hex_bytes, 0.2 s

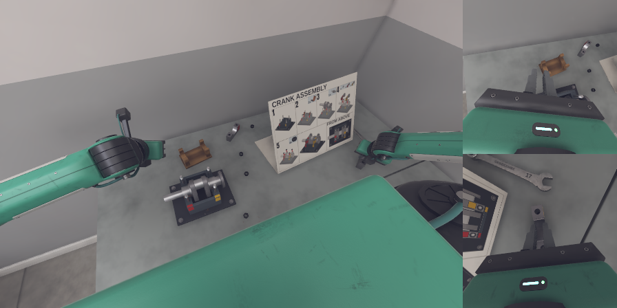R 564 655 459, 29 87 39, 81 0 -59, 14. L -237 468 372, 1 71 71, 100 0 -1, 14. Base. Head -22 54. Camera 685, 0 81 59, 100 0 0

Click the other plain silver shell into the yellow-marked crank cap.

7E9804830800800800E077FE7FD7FD800800800E08800800800800800
